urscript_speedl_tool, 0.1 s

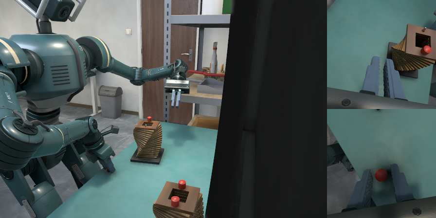R -202 486 763, 24 93 29, 77 0 -64, 29. L 54 295 960, -13 68 -72, -98 0 18, 9. Base. Camera 1281, 0 31 95, 100 -1 0

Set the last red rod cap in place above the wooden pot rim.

speedl(in_tool([0.000, 0.000, 0.000, 0.00, 0.00, 0.00]), a=5) # right
rq_move(255) # right
speedl(in_tool([0.000, 0.000, 0.000, 0.00, 0.00, 0.00]), a=5) # left
rq_move(233) # left
set_base([0.000, 0.000, 0.00])
